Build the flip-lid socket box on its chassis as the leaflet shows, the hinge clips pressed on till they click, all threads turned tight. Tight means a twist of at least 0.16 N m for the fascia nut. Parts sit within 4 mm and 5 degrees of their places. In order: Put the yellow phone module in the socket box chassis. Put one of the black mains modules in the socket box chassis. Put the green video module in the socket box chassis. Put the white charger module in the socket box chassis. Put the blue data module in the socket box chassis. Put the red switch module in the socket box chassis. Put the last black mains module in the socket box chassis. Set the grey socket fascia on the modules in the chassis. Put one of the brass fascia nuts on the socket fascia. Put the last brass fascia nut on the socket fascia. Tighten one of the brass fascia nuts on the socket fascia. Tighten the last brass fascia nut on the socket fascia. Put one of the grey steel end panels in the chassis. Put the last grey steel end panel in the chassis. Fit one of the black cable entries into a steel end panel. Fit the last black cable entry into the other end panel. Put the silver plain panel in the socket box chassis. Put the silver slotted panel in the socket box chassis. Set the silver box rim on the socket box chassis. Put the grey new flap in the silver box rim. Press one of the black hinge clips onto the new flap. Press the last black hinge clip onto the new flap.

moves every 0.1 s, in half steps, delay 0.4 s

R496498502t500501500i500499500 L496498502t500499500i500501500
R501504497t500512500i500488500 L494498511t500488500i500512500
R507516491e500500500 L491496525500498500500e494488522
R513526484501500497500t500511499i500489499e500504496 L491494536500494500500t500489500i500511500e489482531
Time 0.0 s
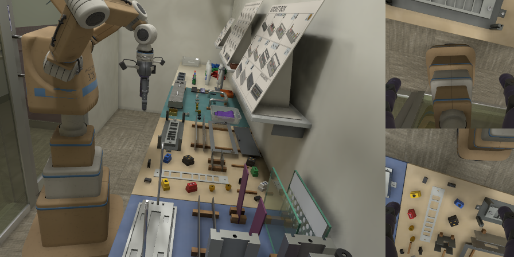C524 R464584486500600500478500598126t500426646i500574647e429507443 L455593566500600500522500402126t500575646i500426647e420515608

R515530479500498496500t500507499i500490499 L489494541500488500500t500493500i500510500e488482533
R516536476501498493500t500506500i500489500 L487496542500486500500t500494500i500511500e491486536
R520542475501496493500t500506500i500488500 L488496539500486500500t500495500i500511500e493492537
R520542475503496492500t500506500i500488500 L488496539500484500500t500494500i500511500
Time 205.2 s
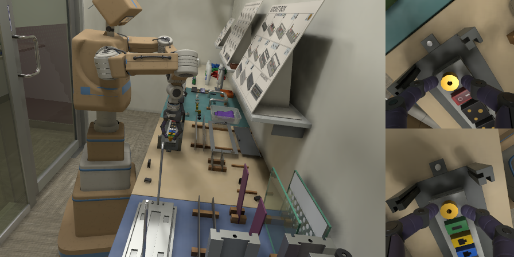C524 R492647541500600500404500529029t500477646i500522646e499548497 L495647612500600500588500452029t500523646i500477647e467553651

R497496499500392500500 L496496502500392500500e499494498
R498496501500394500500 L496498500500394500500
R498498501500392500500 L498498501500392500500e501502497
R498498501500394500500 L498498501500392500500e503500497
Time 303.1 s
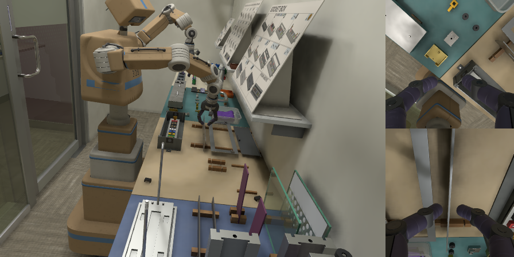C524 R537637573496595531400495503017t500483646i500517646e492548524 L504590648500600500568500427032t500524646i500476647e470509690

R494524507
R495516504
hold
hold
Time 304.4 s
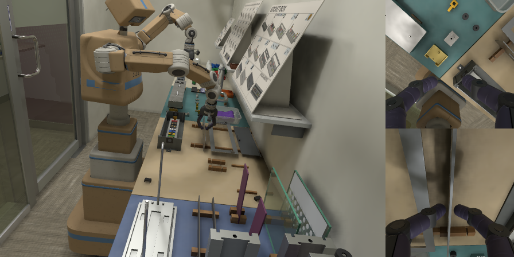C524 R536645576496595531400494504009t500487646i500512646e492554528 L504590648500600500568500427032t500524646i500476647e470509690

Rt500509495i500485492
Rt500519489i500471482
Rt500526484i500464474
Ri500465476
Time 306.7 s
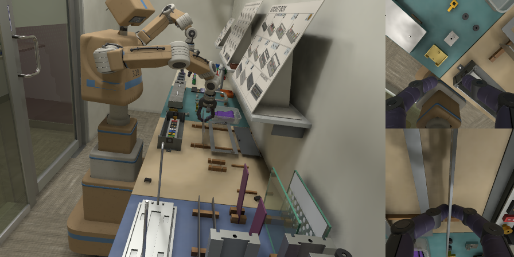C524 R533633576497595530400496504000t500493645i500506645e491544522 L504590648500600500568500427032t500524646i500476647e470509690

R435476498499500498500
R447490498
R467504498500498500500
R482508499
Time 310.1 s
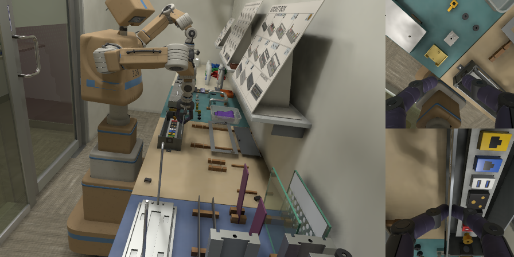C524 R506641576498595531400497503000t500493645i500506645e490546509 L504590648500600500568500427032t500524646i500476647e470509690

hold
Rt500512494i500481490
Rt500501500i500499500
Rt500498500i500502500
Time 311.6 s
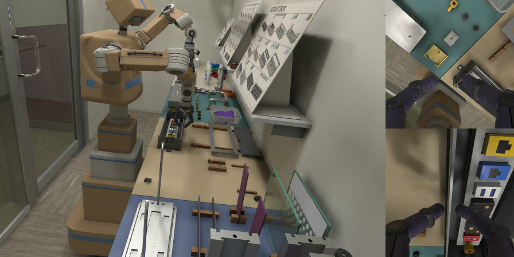C524 R506644576498595531400497503014t500485646i500515647e491549510 L504590648500600500568500427032t500524646i500476647e470509690

hold
R499498498
hold
Lt500503501i500498501
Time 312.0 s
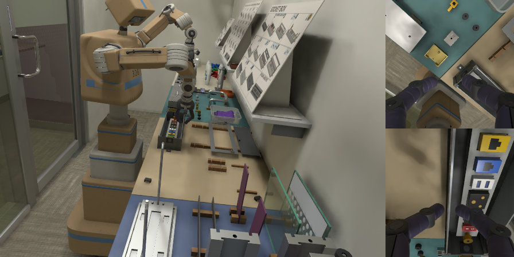C524 R506638575498595531400497503014t500485646i500515647e490545508 L504589648500600500568500427032t500524646i500476647e470509690

Lt500515504i500486503
Lt500531505i500468504
Lt500543500i500460501
Lt500536496i500462496
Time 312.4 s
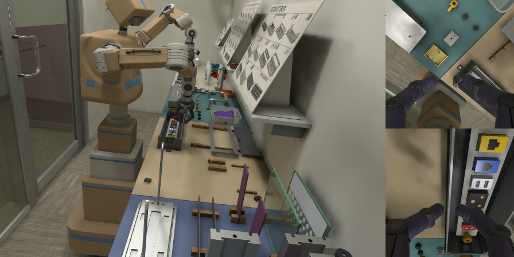C524 R506638575498595531400497503014t500485646i500515647e490545508 L504590648500600500568500427032t500524646i500476647e470509690

Li500476495
Lt500509497i500488497
hold
hold
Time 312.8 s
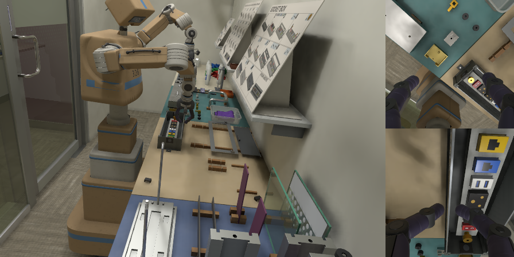C524 R506638575498595531400497503014t500485646i500515647e490545508 L504590648500600500568500427101t500561650i500443651e470509690

Rt500499500
Rt500491503i500508502 Lt500499500
Rt500476505i500527505
Rt500453503i500546503
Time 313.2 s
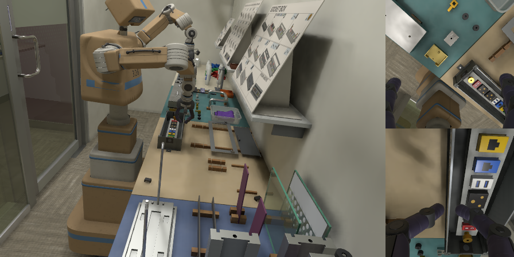C524 R506638575498595531400497503014t500485646i500515647e490545508 L504590648500600500568500427126t500575646i500426647e470509690

Rt500453498i500549498
Rt500465495i500537495
Rt500483495i500520495
hold
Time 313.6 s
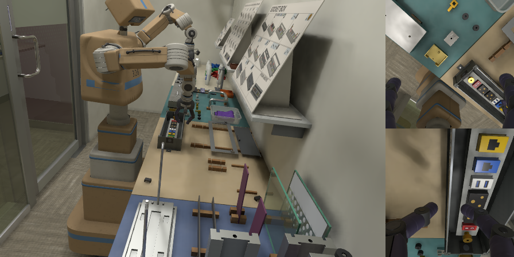C524 R506638575498595531400497503043t500470650i500529651e490545508 L504590648500600500568500427126t500574646i500426647e470509690

hold
Rt500499500
R499494498t500505501i500494500 L498498496t500495500i500506500
R504484494499498498500t500513500i500488500 L507506491500506496500t500487500i500512500
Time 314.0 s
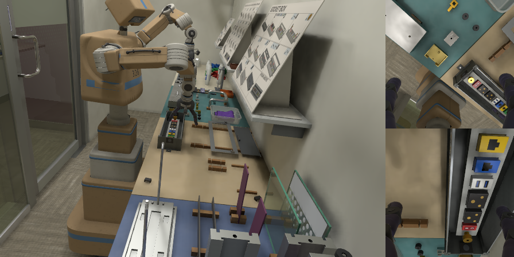C524 R506638575498595531400497503126t500427646i500573647e490545508 L504590648500600500568500427126t500574646i500426647e470509690

R512474487498494496500 L518516486501512491500
R521472477496486491500t500509499i500490499 L525524481500516489500t500490500i500510499
R530474468496478484500t500506499i500490499 L531528476499518487500t500493500i500510499
R545476456492466475500t500505500i500489500e489466494 L542536470501528480500t500495500i500511500
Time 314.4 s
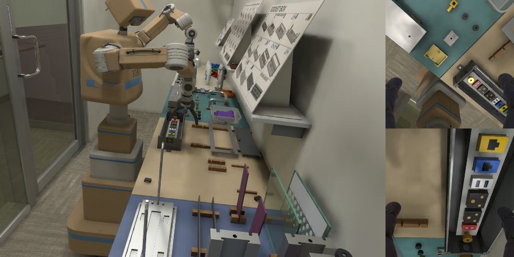C524 R506637575498595531400497503126t500428647i500570647e490544508 L505590647500600500568500427126t500571646i500429647e470509690

R554480446488456470500t500506500i500488500 L548544465505536474500t500495500i500512500
R555484445483450468500t500507500i500488498 L546544469505536474500t500495500i500512499
R555490445480448467500t500508500i500488494 L540538471505534476500t500493500i500512495
R553494449478446466500t500508500i500488488 L535534475506530478500t500492500i500512489
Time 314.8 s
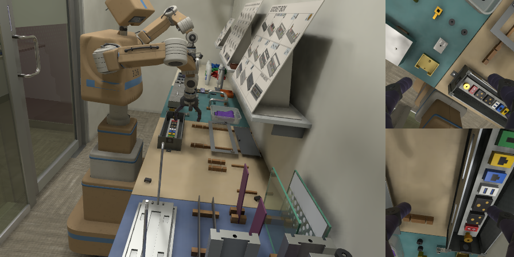C524 R512632569503596528401506490098t500441646i500556647e488540506 L511596643508600499558495419098t500558646i500443646e473512687

R551496451478448468500t500508500i500487486e499502492 L531532476506528478500t500492499i500513485
R544498459478454472500t500508496i500489489e503518486 L535534475508528477500t500492496i500511488
R538502461478460477500t500508493i500491495e504520490 L539538473510530477500t500492493i500509494
R538504461477460479500t500508489i500497498e505516496 L535536475509526479500t500492490i500503498
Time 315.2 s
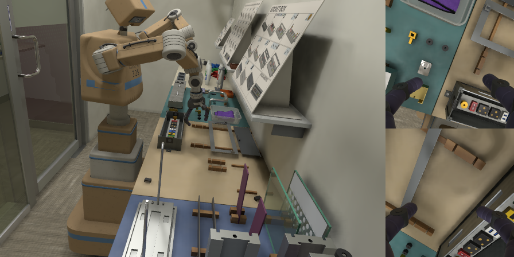C524 R525630558516597520415524454075t500450646i500541643e486534505 L522605637524597500534491406076t500551646i500458644e479515682

R540506460476458477500t500512487i500497499e504518494 L530532479508522482500t500488488i500503500
R545512456471456477500t500510491i500498500e506530489 L531530481508520484500t500490491i500502500
R550516452467454477500t500508495e507540486 L532532478508518484500t500492494
R553524450465452477500t500501503i500496499e508546488 L532532478506514489500t500498502i500503499
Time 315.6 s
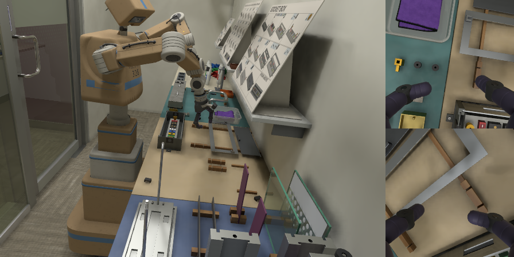C524 R535631549529595513440528425051t500460641i500528631e486535502 L530613631538592499513494401052t500540641i500471631e484520676

R553534449466454479500t500501503i500488495e507548491 L534536478503508492500i500510496e525552481
R542538459472466485500t500498499i500501500e507548495 L544546471t500502500i500500499
R528536474480478489500t500500497i500503501e506544500 L555558465t500500497i500498501
R516534485491488493500t500504497i500504502e504538500 L559564463t500499497e525580455
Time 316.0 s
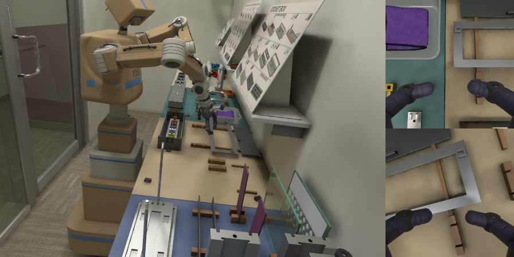C524 R545634539541591504472517405038t500472630i500526631e487540500 L537620627548588499499499400038t500529630i500474631e488525669

R506534489496494495500t500503499i500503501 L553566466t500497498e520586459
R503518497 L540554475e513576469
L527542482e507562475
R497496503500500500500 L520536490t500499500
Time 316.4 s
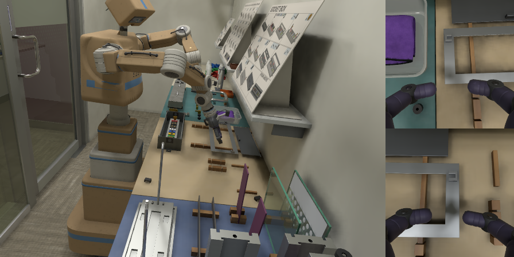C524 R554642531549587498495501400037t500471631i500524630e488549498 L548631620550587499497500400037t500530631i500476630e493536663

L512532493
L505520496
hold
hold
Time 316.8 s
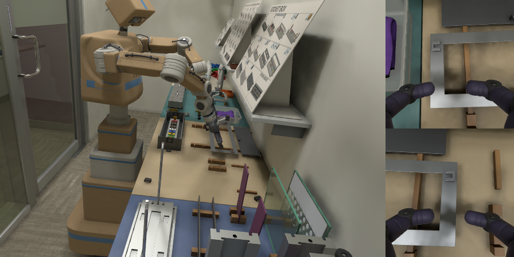C524 R555646530550587499497500400035t500473630i500525630e488553498 L556642615549587499497500400036t500527630i500474631e496551656

hold
hold
hold
hold
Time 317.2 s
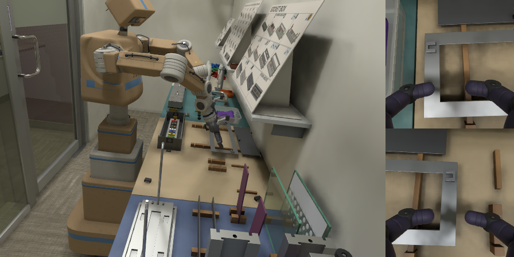C524 R555646530550587499497500400035t500473630i500526630e488553498 L558646614550587499497500400036t500527630i500474631e496556653

R497496503
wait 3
R504508500
R512522502
R515530500
R517528500e506544515
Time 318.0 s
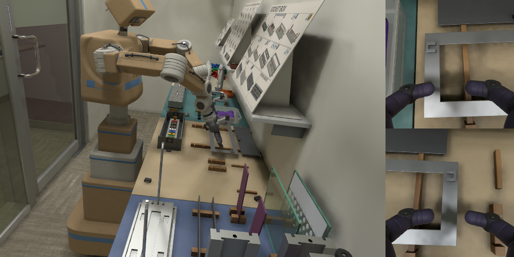C524 R555646530550587499497500400035t500473630i500526630e488553498 L558646614550587498497500400036t500527630i500474631e496555653

R513524501
R508518499
R503506501
hold
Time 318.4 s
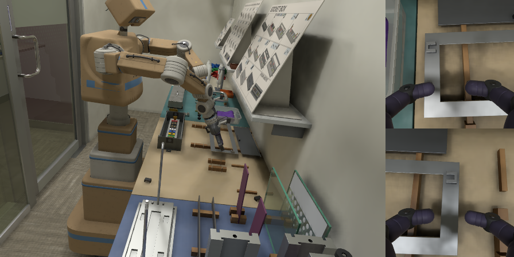C524 R557650530550587499497500400035t500473630i500526630e489557500 L558646614550587498497500400036t500527630i500474631e496555653

hold
R498496501t500506500i500494500
Rt500512500i500488500
hold
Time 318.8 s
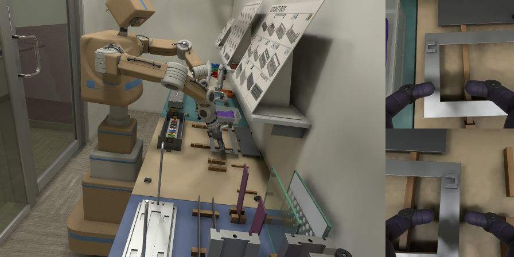C524 R560655530550587499497500400035t500473630i500526630e490562501 L558646614550587498497500400036t500527630i500474631e496556654

Rt500501499i500496498
Rt500500497i500495496
Rt500501498i500495497
R498498501
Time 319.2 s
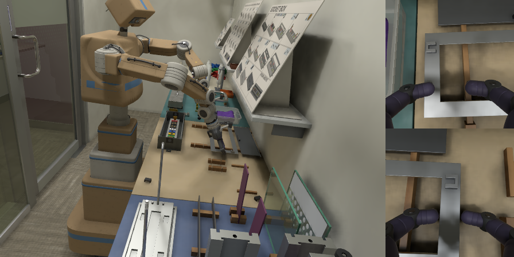C524 R560654530550587499497500400021t500481630i500519631e490562501 L558646614550587498497500400036t500527630i500474631e496556654

R498496494t500503500
R496496484t500504499i500494498
R497498477t500505498i500493497
R497498476t500506498i500492497
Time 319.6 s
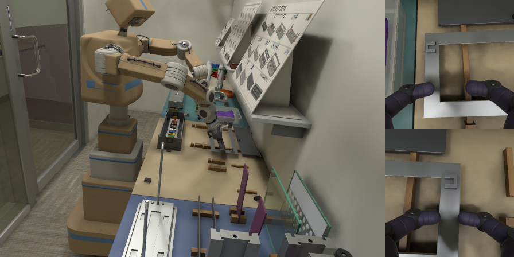C524 R560654530550587499497500400019t500481629i500517629e490562501 L558646614550587498497500400036t500527630i500474631e496556653

R497498476t500507497i500491496
R497498477
R497498486t500508496i500490495
Ri500489494
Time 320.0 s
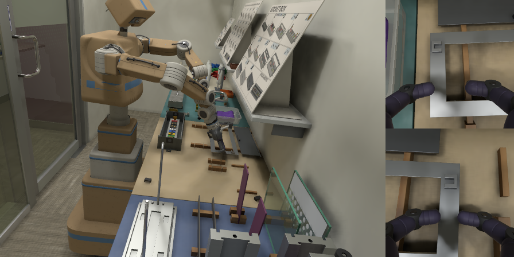C524 R560654527550587499497500400019t500481630i500517630e489561499 L558646614550587498497500400036t500527630i500474631e496556653

Rt500509496i500488494
Ri500487494
Rt500510495i500486493 L499498503
L505508502
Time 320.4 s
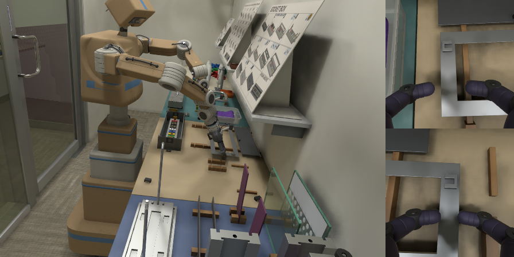C524 R560654523550587499497500400019t500481630i500517630e488561496 L558646614550587498497500400036t500527630i500474631e496556653

Ri500485492 L513520501
Rt500511494i500484491 L518528501e497544488
L518530501
Rt500512493i500483490 L514524503
L509516501499502498500
Rt500513493i500481489 L503506501
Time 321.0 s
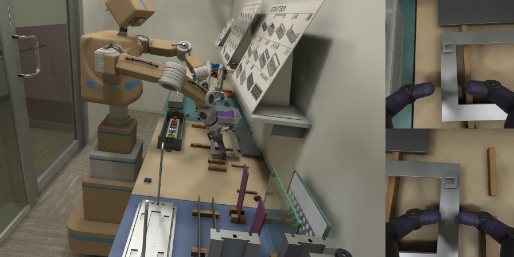C524 R560654523550587499497500400019t500481630i500517630e488561496 L560648614550587498497500400036t500527630i500474631e496558652

L499500503
Rt500514492i500480488
Lt500494500i500506500
Lt500488500i500512500
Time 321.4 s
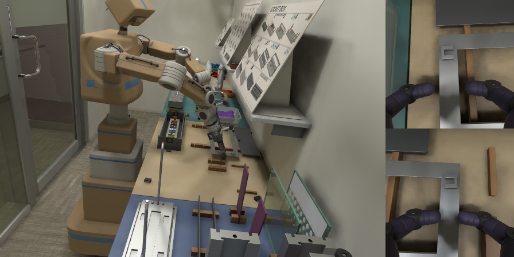C524 R560654523550587499497500400019t500481630i500517630e488561497 L563654614550587498496500400036t500527630i500474631e496565650

hold
Lt500501500i500502499
Lt500499497i500508495
Lt500495495i500512492
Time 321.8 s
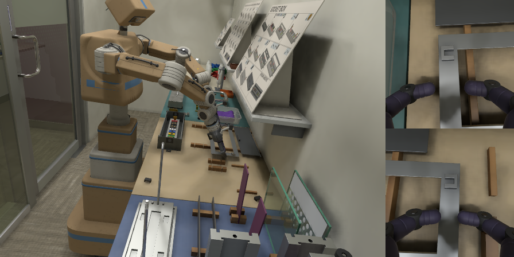C524 R560654523550587499497500400019t500481630i500517630e488561497 L563654614550586498496500400031t500524630i500476631e496565650

Lt500497498i500507496
Lt500495499i500508497
Lt500495498i500509496
Lt500494498i500511496
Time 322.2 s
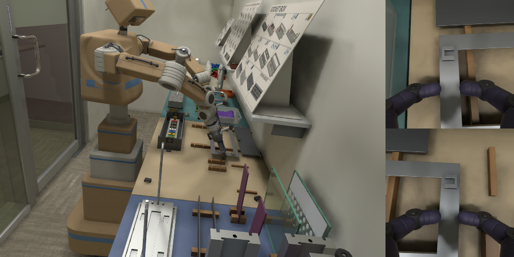C524 R560654523550587499497500400019t500481630i500517630e488561497 L563654614550586498496500400020t500519629i500483630e496565650

Li500512495
Lt500493497i500513494
R498496501 L498496501i500514493
R498494501 L498494501t500492496
R498490501 L498490501t500491496i500516492
R499486503t500513493i500481489 L496486502t500490495
R497474503t500511493i500483490 L494476502t500493497i500511495
R493464505t500510494i500484491 L491466506
R482454509t500508495i500487493 L482456509i500512494
R471450518t500509495i500486492 L470450516t500492495i500514492
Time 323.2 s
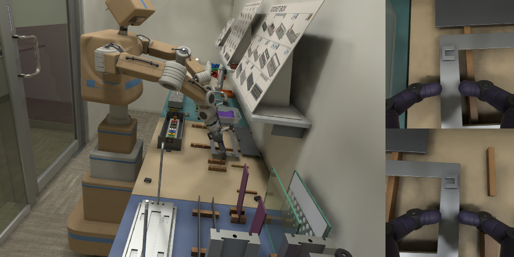C524 R560654523550587499497500400019t500482630i500517630e488561496 L564654614550586498496500400019t500519630i500483630e496564650

R451448528t500511494i500484491 L451448528t500490495i500516491
R436450539t500512493i500482489 L435450537t500489494i500518490
R426454545t500513492i500480488 L423454544501498502500t500488493i500519488
R422460547 L419460546t500487492i500521486
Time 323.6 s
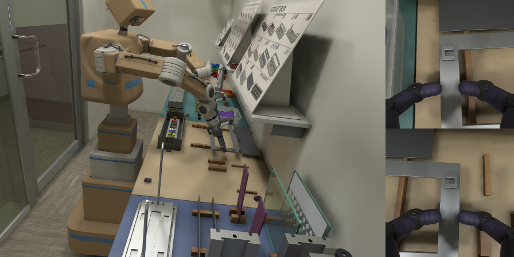C524 R558647524550587498497500400019t500482630i500517631e487556495 L561647615551586498496500400019t500518630i500483631e496559653

R422470547 L419470546i500521487
R420478548 L420478548
R427490543 L427490543
R437500536 L435502537
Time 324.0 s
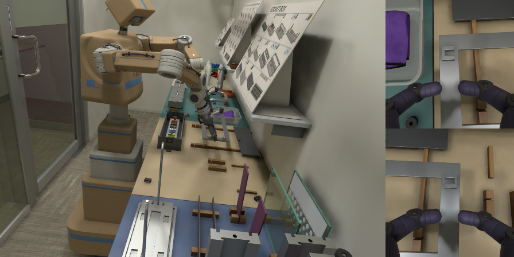C524 R545637531550586499497500400019t500482630i500517631e486549492 L548637623551586498497500400019t500518630i500483631e496549666

R455514527 L452514526
R474520515501500502500 L472520516
R485516506 L485514506
L494504500t500488493i500520488
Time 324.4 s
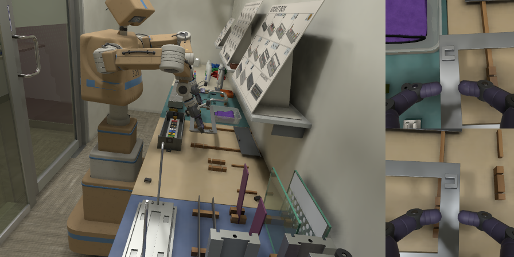C524 R530634540550586499497500400019t500482630i500517631e487545496 L532634632551586498497500400019t500518630i500483631e494544677

hold
hold
B499500500
B492497500
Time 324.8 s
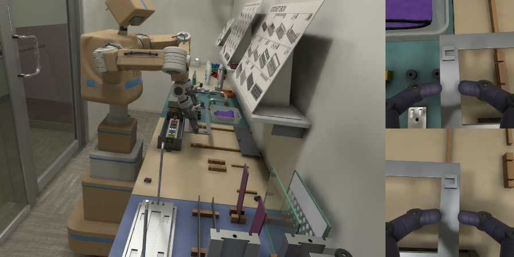C524 R525638543550587499497500400019t500482630i500517631e488547500 L528637635550587498497500400019t500518630i500483631e493546680

B479492500
B465486500
Rt500512493i500481489 B454481500
B449479500
Li500519488 B450480500
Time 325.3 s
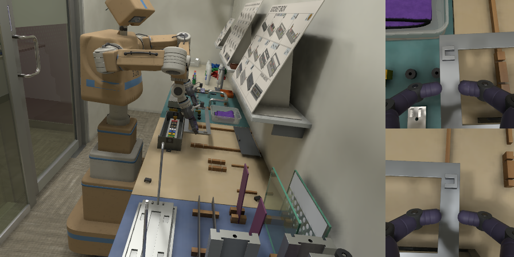C524 R524638543549587499497500400019t500482630i500517631e487547499 L527638634550587498497500400019t500518630i500483631e492546679

B457483499
R503498503 B470488499
B484493500
hold
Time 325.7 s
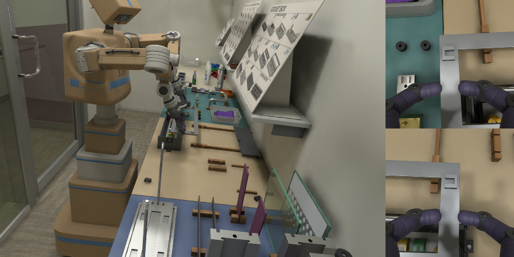C524 R505637536550587499497500400019t500482630i500517631e469547493 L508637627550587498497500400019t500518630i500483631e474546673

hold
hold
hold
hold
